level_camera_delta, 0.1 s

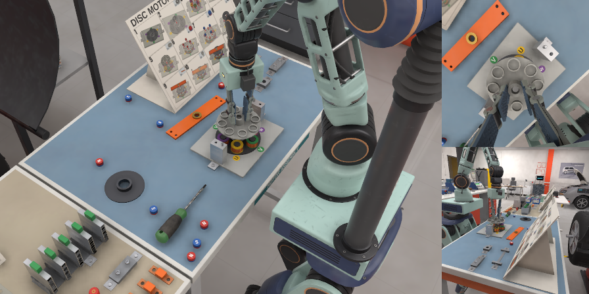R 58 938 957, 0 100 0, 93 0 37, 27. Base. Camera 1039, 1 75 67, 100 -1 0

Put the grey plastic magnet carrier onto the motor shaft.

R500505500500500500491 B500500500
